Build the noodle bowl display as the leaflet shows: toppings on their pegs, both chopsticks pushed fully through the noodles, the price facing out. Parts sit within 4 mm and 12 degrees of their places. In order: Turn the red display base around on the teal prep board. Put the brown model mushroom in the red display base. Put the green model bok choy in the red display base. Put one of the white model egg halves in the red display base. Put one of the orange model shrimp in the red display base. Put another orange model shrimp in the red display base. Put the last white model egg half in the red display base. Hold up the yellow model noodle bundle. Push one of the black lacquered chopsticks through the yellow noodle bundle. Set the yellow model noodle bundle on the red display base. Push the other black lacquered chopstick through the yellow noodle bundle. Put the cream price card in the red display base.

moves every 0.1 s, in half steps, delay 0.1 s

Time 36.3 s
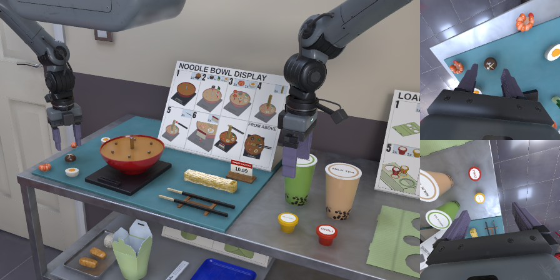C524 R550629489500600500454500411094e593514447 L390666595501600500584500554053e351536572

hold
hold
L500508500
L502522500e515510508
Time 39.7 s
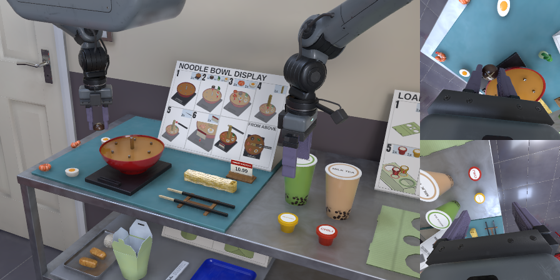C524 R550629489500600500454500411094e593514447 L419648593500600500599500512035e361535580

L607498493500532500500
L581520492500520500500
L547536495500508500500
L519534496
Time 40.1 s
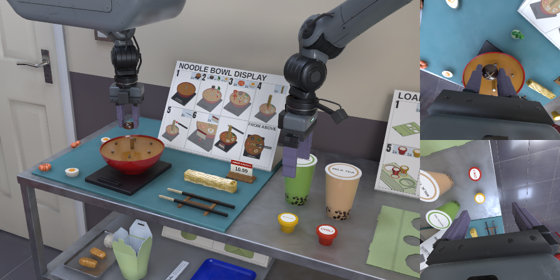C524 R551629489500600500454500411094e593514447 L441648591500600500599500489035e378540586

L506522499
L500510502
hold
hold
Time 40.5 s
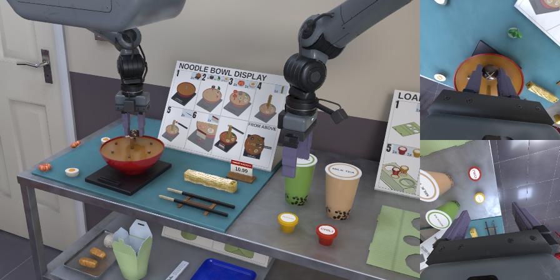C524 R550629489500600500454500411094e593514447 L444653591500600500599500488035e382543586

hold
hold
L500504502500502500500
L500510504502502500500
L500516502
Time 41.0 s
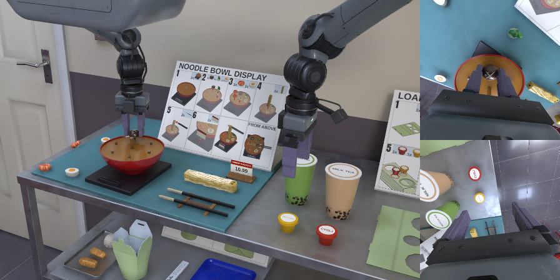C524 R550629489500600500454500411094e593514447 L444654591500600500599500487035e382543586

L500516500
L500514500
L500510500
L500504500
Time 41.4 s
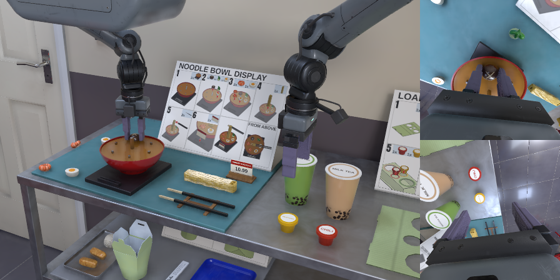C524 R551629489500600500454500411094e593514447 L444657591500600501599500487035e383545585

hold
hold
L500502500500500500510
hold
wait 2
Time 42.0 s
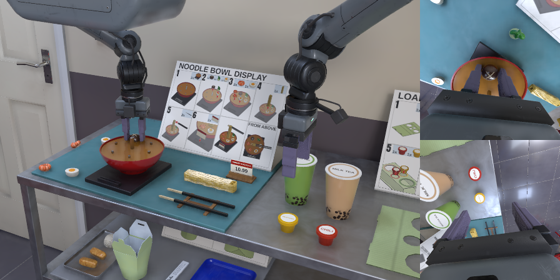C524 R550629489500600500454500411094e593514447 L444658591500600501599500487045e383545585

hold
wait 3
L500490502
L500478502500502500497
L504466504500508500500
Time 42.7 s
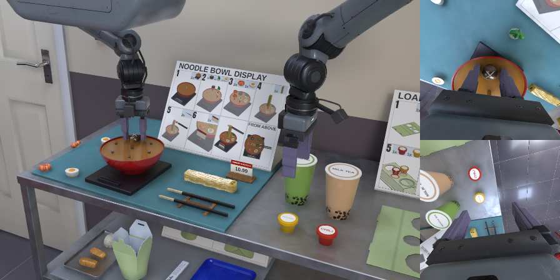C524 R550629489500600500454500411094e593514447 L444656591500600501599500487045e383545585

L507458509500520502500
L516464522500546502500
L525478533500570500500
L529490533498584500500
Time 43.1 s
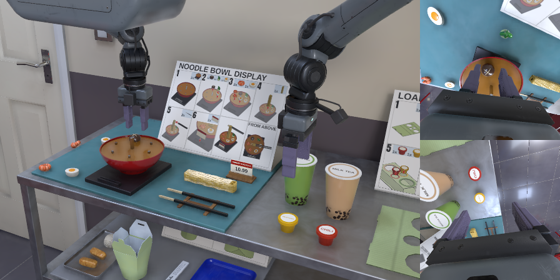C524 R550629489500600500454500411094e593514447 L446649595500600501592501462042e383541587

L528496535498592500500
L528502535500594500500e546478517
L527506533500594500500
L527510533500594500500
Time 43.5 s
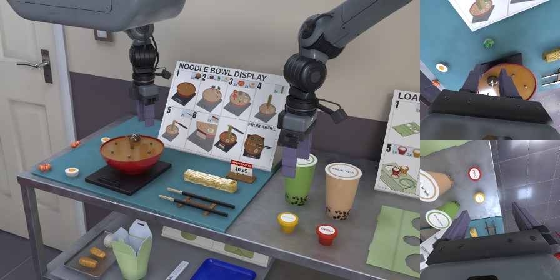C524 R550629489500600500454500411094e593514447 L453648602500600500546500411042e392536591

L525518531500592500500
L523526529500586500500
L520534524500576500500
L512540515500550500500
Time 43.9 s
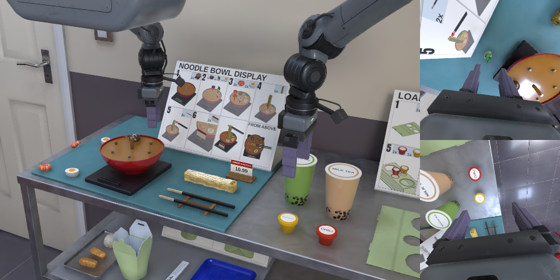C524 R550629489500600500454500411094e593514447 L458653609500600500481500402042e403535592

L505542507500522500500
L502530502
L500516500
hold
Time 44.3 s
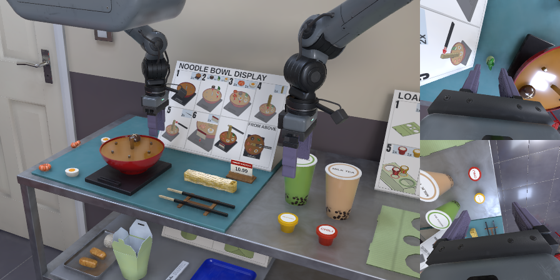C524 R550629489500600500454500411094e593514447 L459660611500600500465500406042e410539590

hold
hold
hold
L500508498500502500500
L500518498
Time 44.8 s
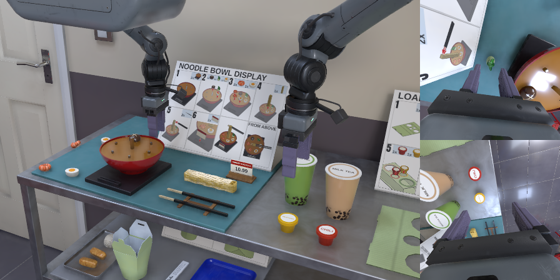C524 R550629489500600500454500411094e593514447 L459661611500600500465500406042e410539590

L498538496500502500500
L498552498
L500558498500502500500
L500552500
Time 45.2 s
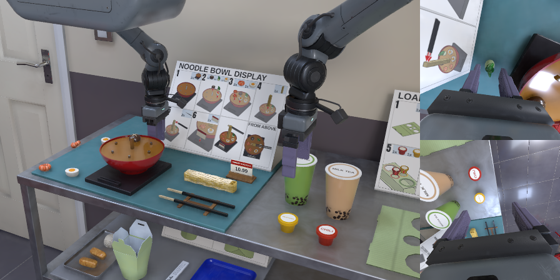C524 R550629489500600500454500411094e593514447 L459670610500600499464499407042e414544587

L500536502
L500518502
L502506502
L500502500
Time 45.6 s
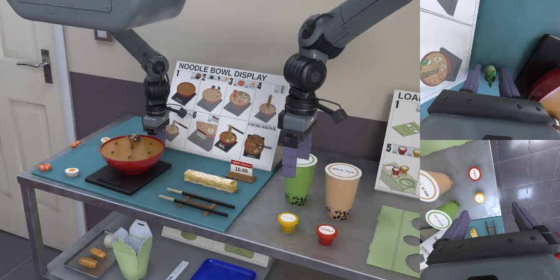C524 R550629489500600500454500411094e593514447 L459677610500600499463499407042e419550583

hold
L500500500500500500460
L500500500500500500460
L500500500500500500460
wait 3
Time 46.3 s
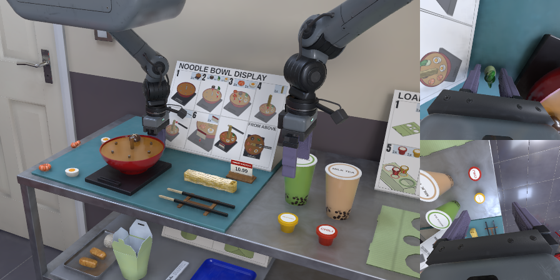C524 R550629489500600500454500411094e593514447 L459677610500600500463500407042e419551583

hold
L500500500500500500469
hold
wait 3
L500488500
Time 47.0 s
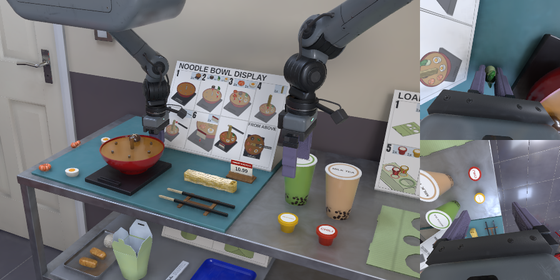C524 R550629489500600500454500411094e593514447 L459677610500600500463500407024e419551583

L500472500500498500500
L498446502500484500500
L500424498500468500500
L498414496500446500500
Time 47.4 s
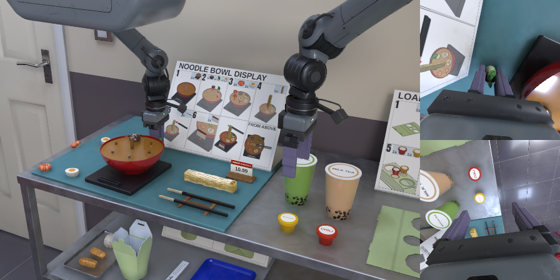C524 R551629489500600500454500411094e593514447 L459671610500600500468500405024e414546586

L499416494498428500500
L499422492498418500500
L499428488500414502500
L500430484500412502500
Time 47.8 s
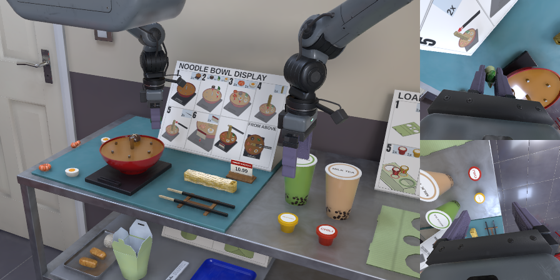C524 R550629489500600500454500411094e593514447 L459652609501600500518500402024e402538591

L500432480498412500500
L497436474498412500500
L496444465500410502500e474488501
L497458453500410502500
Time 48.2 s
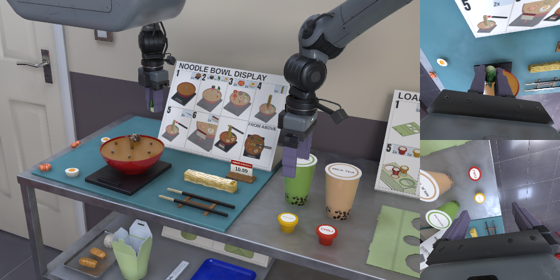C524 R550629489500600500454500411094e593514447 L459637605501600500575499434024e394535591

L496474443498412500500
L495506437498414500500
L496534439500414500500
L497558447500418500500
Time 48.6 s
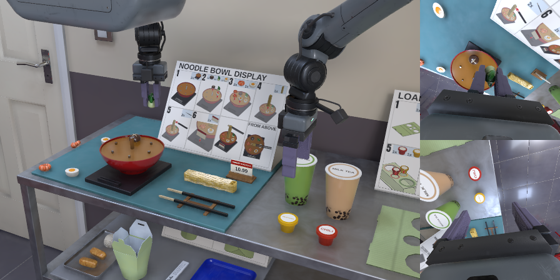C524 R550629489500600500454500411094e593514447 L458632593500600500600500495024e389537590

L496572459500426500500
L499576476500448500500
L499570490500474500500
L500550498500490500500
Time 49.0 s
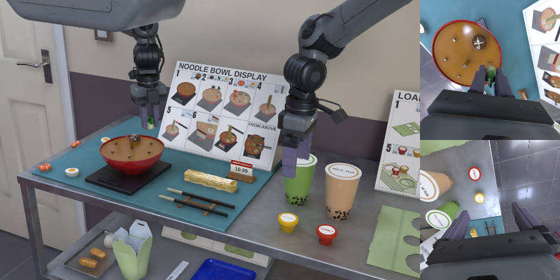C524 R550629489500600500454500411094e593514447 L457646584500600500589500546024e390547585

L500526500
L500510500
hold
hold
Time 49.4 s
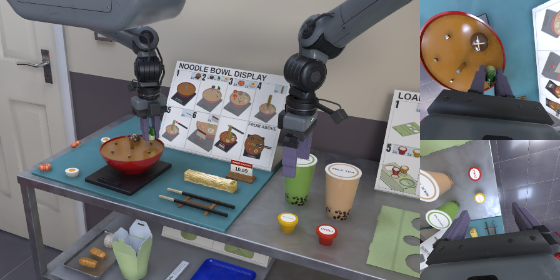C524 R550629489500600500454500411094e593514447 L457653584500600500586500550024e391551584

hold
hold
L500504500
L502510500500500498500
L502516498
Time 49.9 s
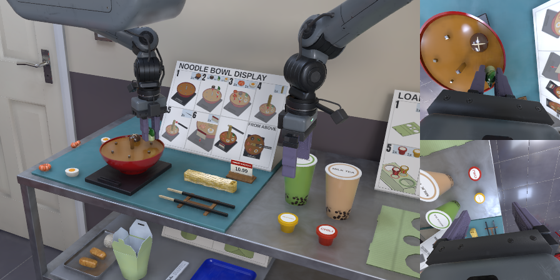C524 R550629489500600500454500411094e593514447 L457654584500600500587500550024e391551583

L500516500
L500512500
L500510500
hold
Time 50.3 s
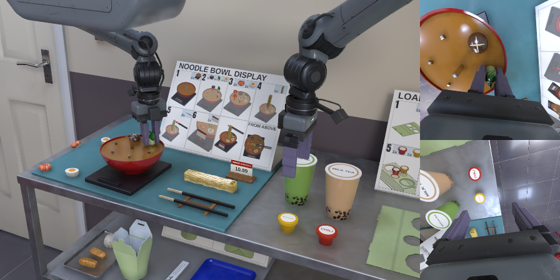C524 R550629489500600500454500411094e593514447 L457657584501600500587499550024e392552583

hold
L500502500500500500510
hold
hold
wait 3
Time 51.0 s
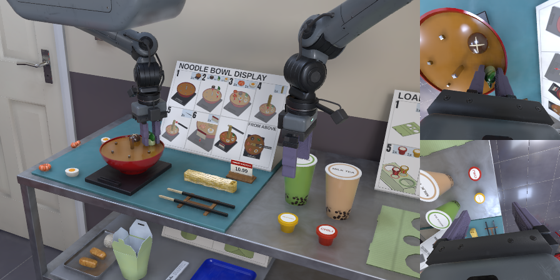C524 R550629489500600500454500411094e593514447 L457658584501600500587499550033e392552583

hold
hold
L500488500
L500472500500500500516
L500450502e490474515
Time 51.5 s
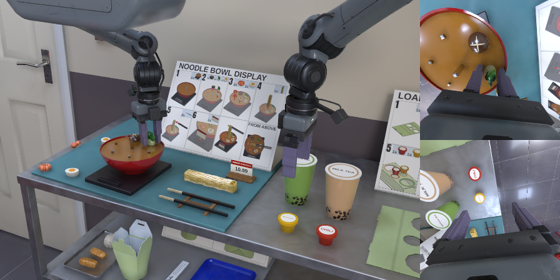C524 R550629489500600500454500411094e593514447 L457656583501600500587499550034e392552583

L493438507
L471448529500502500500
L444466554500504500500
L424484574500506502500
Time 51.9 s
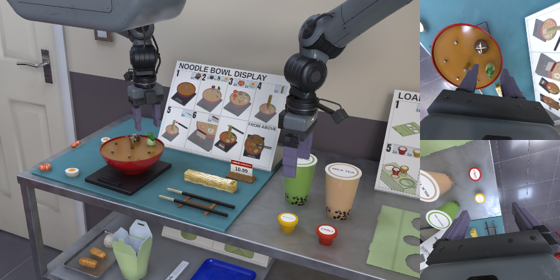C524 R551629489500600500454500411094e593514447 L453645588501600501587499549050e387546586

L419498584500508502500
L415510586500510500500
L413518585500510500500
L413526583500510500500
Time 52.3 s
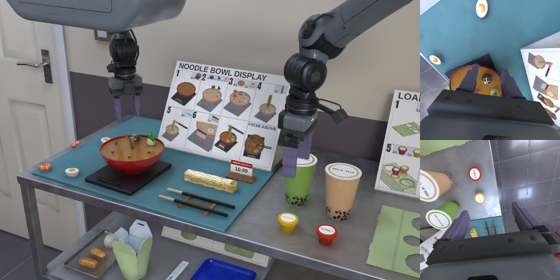C524 R550629489500600500454500411094e593514447 L435645606500600500590500544050e375539585

L417536582500510500500
L424552576500508500500
L437564568500506500500e530518503
L459568542500504500500
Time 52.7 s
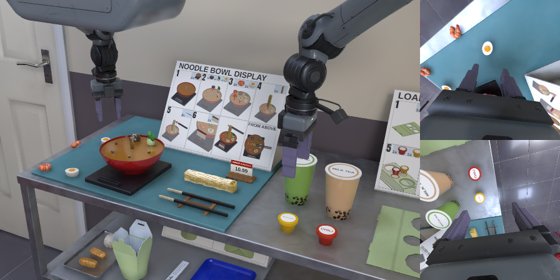C524 R550629489500600500454500411094e593514447 L417655623500600500593500538050e372539584

L482562520502502500500
L496544504
L500522498
hold
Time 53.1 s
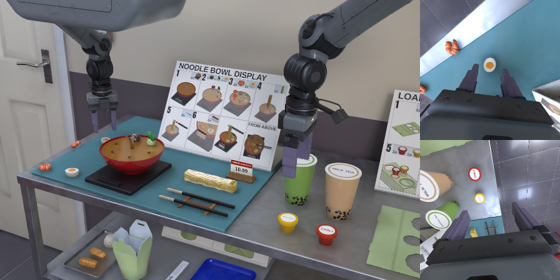C524 R551629489500600500454500411094e593514447 L413666627500600500593500536050e380545584

hold
L502500500
hold
L500502500
L500508498
L500520498
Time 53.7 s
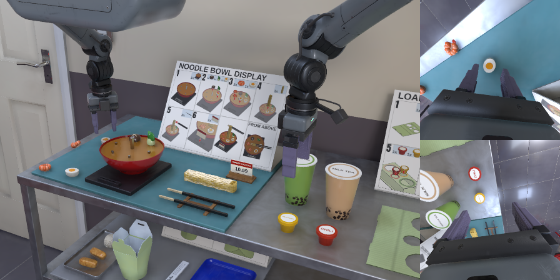C524 R550629489500600500454500411094e593514447 L413666628500600500593500536050e381546584

L500536498
L498546498
L500536498
L500520500
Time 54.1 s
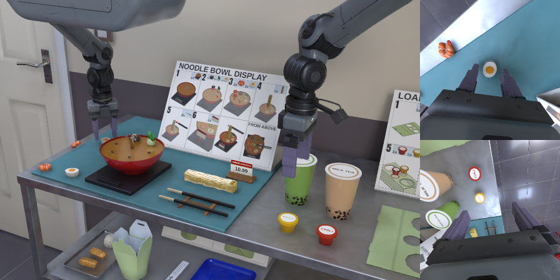C524 R550629489500600500454500411094e593514447 L413673627500600500593500536050e386550582

L500508502
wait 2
L498500500500500500460
L500500500500500500460
L500500500500500500460
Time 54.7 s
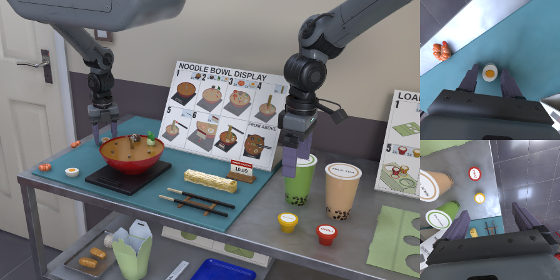C524 R550629489500600500454500411094e593514447 L413676627500600500593500536050e388552582

hold
L500500500500500500460
L500500500500500500468
hold
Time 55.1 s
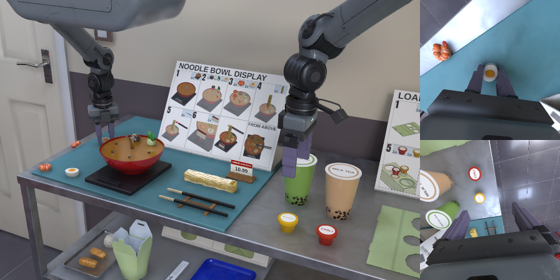C524 R550629489500600500454500411094e593514447 L413676627500600500593500536030e388552582

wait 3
L500488500
L500474500
L500446500
L505418492500502500500
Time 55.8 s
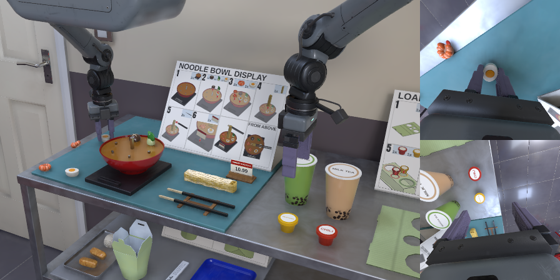C524 R550629489500600500454500411094e593514447 L413672627500600500593500536030e386550582

L509400487500508500500
L516394478498516500500
L525394468498520500500
L530398461498522500500
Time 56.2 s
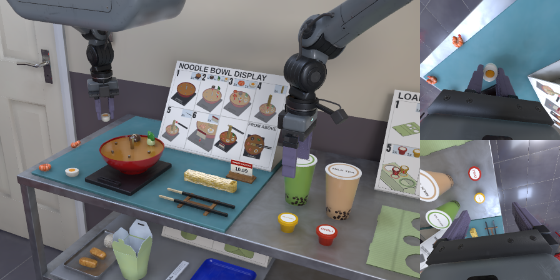C524 R550629489500600500454500411094e593514447 L416650623500600501596500528030e372538584

L535402453498524500500
L540406448498524500500
L542412442498526500500e493464507
L547418439498526502500
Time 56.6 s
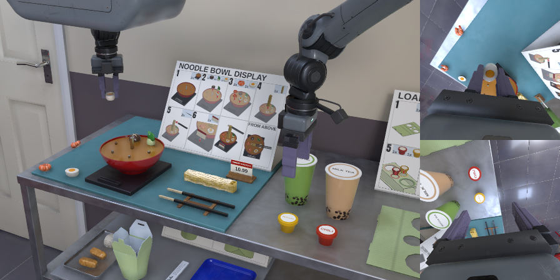C524 R550629489500600500454500411094e593514447 L424628613501600501599499511030e364528584

L551426433500526502500
L556436425498528500500e524472519
L561446420498528500500e537464526
L563458418498528500500e555458532
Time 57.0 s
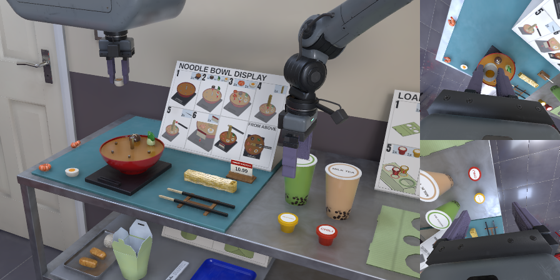C524 R550629489500600500454500411094e593514447 L435613598501600501600500490030e365522587

L566484412498528500500e573462534
L565508414500526502500e589474533
L558540422500524502500e592508524
L549568433498524500500e579540510
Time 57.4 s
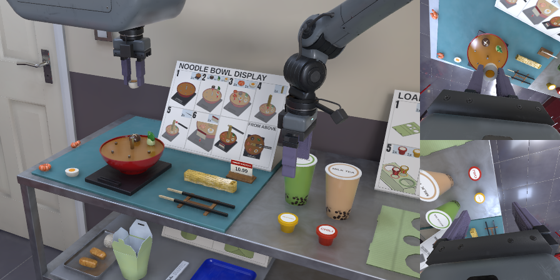C524 R550629489500600500454500411094e593514447 L449611579500600501595500470030e381514594

L538590448498522498500e560556500
L528602465500520498500e545570491
L516610478500518500500
L510610485500516498500
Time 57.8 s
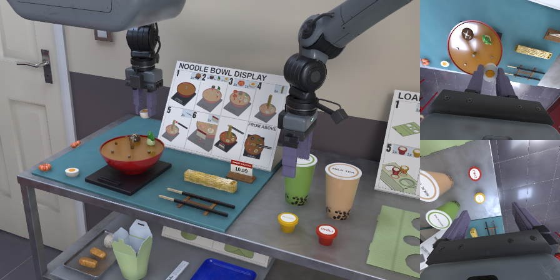C524 R551629489500600500454500411094e593514447 L457632569500600500589500455030e396526595

L505596494
L500576500
L500548502502500500500
L500524500
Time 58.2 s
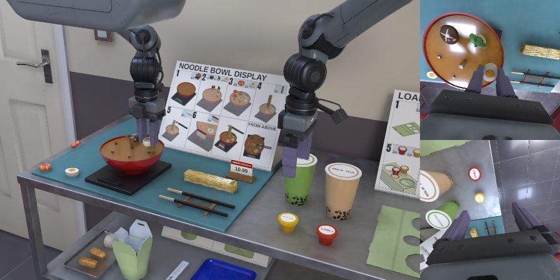C524 R550629489500600500454500411094e593514447 L457651568500600500587500450030e400538591

L500508502
hold
hold
hold
hold
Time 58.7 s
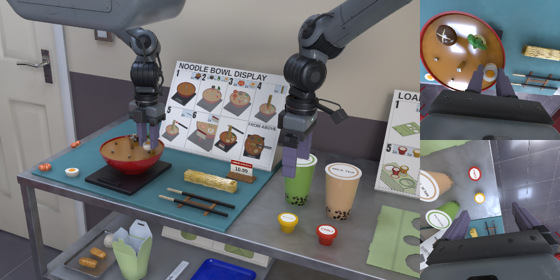C524 R550629489500600500454500411094e593514447 L458653568500600501587500450030e401540590

L498506500
L498512502500502498500
L500514502
L500516502
L500514500
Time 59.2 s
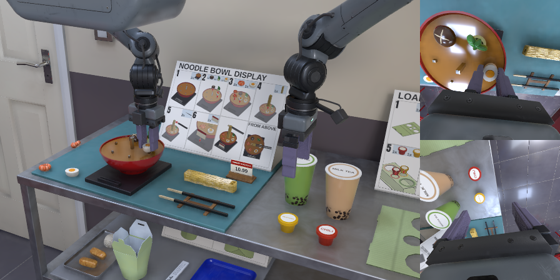C524 R550629489500600500454500411094e593514447 L457655568501600501586500449030e401541590

L500514500
L500510500
L500502500
hold
